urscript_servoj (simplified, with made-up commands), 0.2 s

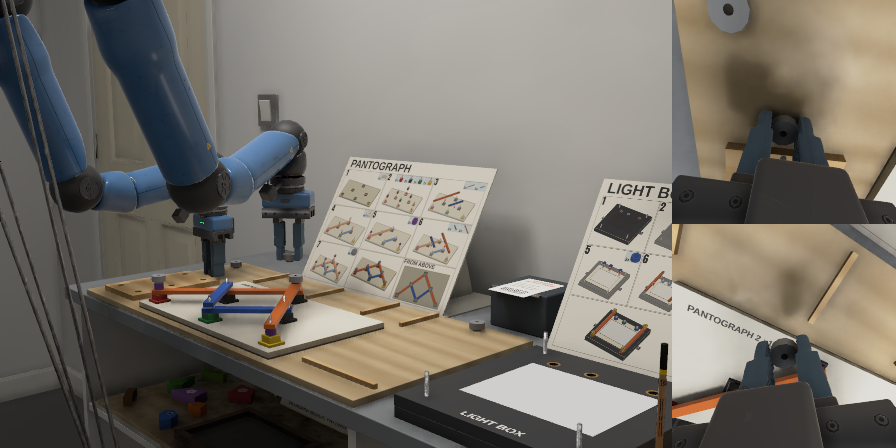R joints -26 25 80 0 -105 -12, 534 9 930, 0 0 -100, 62 -79 0, 25. L joints 6 14 84 0 -98 -10, 521 266 858, 0 0 -100, -6 -100 0, 24. Torso joints 752. Base. Camera -429 -1256 1248, 64 75 -16, 76 -65 -1
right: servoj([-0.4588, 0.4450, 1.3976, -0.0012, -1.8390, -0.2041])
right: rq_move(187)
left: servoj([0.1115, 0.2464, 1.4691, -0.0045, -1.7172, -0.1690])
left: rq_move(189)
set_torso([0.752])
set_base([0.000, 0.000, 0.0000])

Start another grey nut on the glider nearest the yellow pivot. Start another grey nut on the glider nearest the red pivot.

right: servoj([-0.4297, 0.3520, 1.5456, 0.0006, -1.8935, -0.6331])
right: rq_move(255)
left: servoj([0.0839, 0.2265, 1.5385, -0.0039, -1.7671, -0.0033])
left: rq_move(254)
